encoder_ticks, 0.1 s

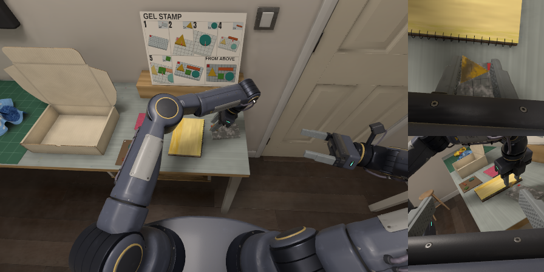R joints 66 26 20 105 47 90 58, 373 -298 210, 29 95 -7, 90 -30 -33, 110. L joints -16 82 45 49 100 -105 145, 555 -15 54, 1 50 -86, 100 -2 0, 37. Torso joints 478. Base. Camera 46 1 682, 58 3 -81, 5 -100 0
2795,2347,2280,3247,2586,3077,2712,110,1865,2984,2556,2608,3180,855,3695,37,478,0,0,2048

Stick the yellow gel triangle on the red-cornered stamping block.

2795,2347,2280,3248,2586,3077,2712,110,1828,3027,2553,2495,3196,824,3715,35,478,0,0,2048
